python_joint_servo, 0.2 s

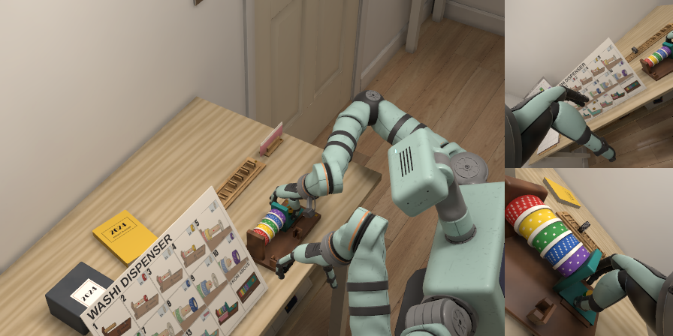R joints 113 56 -71 120 103 -123 143, 568 -91 38, 5 -2 -100, 97 -25 6, 30, tips 11 17 105, 20 59 105, 6 60 105. L joints 166 102 -77 114 164 -140 104, 404 300 317, 0 0 -100, -100 0 0, 81, tips 13 10 103, 18 -89 104, 3 -90 105. Torso joints 60. Base. Camera 183 1222 1533, 24 -67 -70, -95 -32 -1
right.servo_j([1.976, 0.983, -1.245, 2.095, 1.802, -2.151, 2.495])
right.gripper.move(0.030)
right.move_thumb(0.011, 0.017, 0.105)
right.move_index(0.020, 0.059, 0.105)
right.move_middle(0.006, 0.060, 0.105)
left.servo_j([2.898, 1.787, -1.347, 1.994, 2.870, -2.451, 1.816])
left.gripper.move(0.081)
left.move_thumb(0.013, 0.010, 0.103)
left.move_index(0.018, -0.089, 0.104)
left.move_middle(0.003, -0.090, 0.105)
torso.move(0.060)
base.move(0.000, 0.000, 0.000)

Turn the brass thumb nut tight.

right.servo_j([2.000, 1.005, -1.264, 2.161, 1.832, -2.164, 2.557])
right.gripper.move(0.026)
right.move_thumb(0.013, 0.020, 0.105)
right.move_middle(0.006, 0.059, 0.105)
left.servo_j([2.902, 1.786, -1.347, 1.995, 2.876, -2.455, 1.823])
